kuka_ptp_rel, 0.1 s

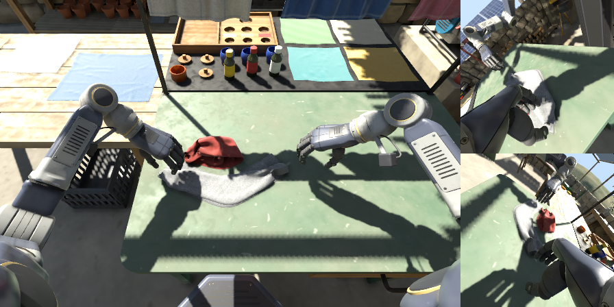R joints 68 58 -78 92 89 -81 -57, 447 -237 873, 0 0 -100, 26 97 0, 50, tips 15 14 125, 21 79 125, 4 79 125, -12 80 122, -28 82 109. L joints 48 51 -64 77 85 -100 -84, 447 187 844, -2 -4 -100, 30 95 -4, 44, tips 15 -17 124, 21 -76 125, 4 -77 126, -13 -77 122, -28 -79 109. Torso joints 551. Base. Head 0 55. Camera 106 0 1401, 57 0 -82, 0 -100 0

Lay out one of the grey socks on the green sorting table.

L: PTP_REL {A1 -0.89, A2 0.21, A3 0.18, A4 -1.71, A5 0.41, A6 -0.04, A7 -1.45}
